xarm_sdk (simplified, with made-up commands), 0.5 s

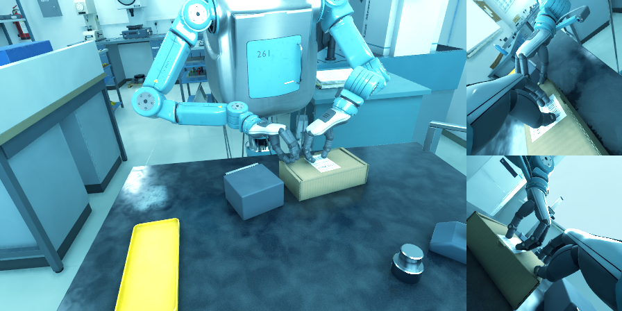R 419 -95 80, 60 23 -77, 72 26 64, 16, tips 15 33 124, 21 63 125, 4 64 126. L 429 -12 74, 1 -1 -100, 3 100 -1, 25, tips 15 -27 125, 21 -67 125, 5 -68 126. Base. Camera 1023 -439 477, -84 25 -48, 32 94 -8
right.set_servo_cartesian([418.7, -95.1, 80.0, 140.2, -0.5, 110.1])
right.set_gripper_position(140)
right.move_thumb(15.4, 33.1, 124.0)
right.move_index(21.4, 63.4, 125.5)
right.move_middle(3.6, 64.4, 125.7)
left.set_servo_cartesian([428.9, -11.8, 74.2, -179.5, 0.6, 178.1])
left.set_gripper_position(222)
left.move_thumb(14.7, -27.3, 124.7)
left.move_index(20.9, -66.7, 125.2)
left.move_middle(4.6, -68.1, 125.7)
base.move(0.0, 0.0, 0.0)

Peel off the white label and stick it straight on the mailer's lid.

right.set_servo_cartesian([419.2, -95.3, 80.1, 140.2, -0.4, 109.9])
right.set_gripper_position(210)
right.move_thumb(14.6, 24.7, 125.7)
right.move_index(21.3, 63.6, 125.5)
right.move_middle(3.7, 64.6, 125.8)
left.set_servo_cartesian([421.5, -11.6, 73.6, -179.6, 0.5, 178.1])
left.set_gripper_position(233)
left.move_thumb(17.2, -26.2, 124.7)
left.move_middle(3.5, -68.4, 125.4)
base.move(-0.1, 0.0, 0.0)
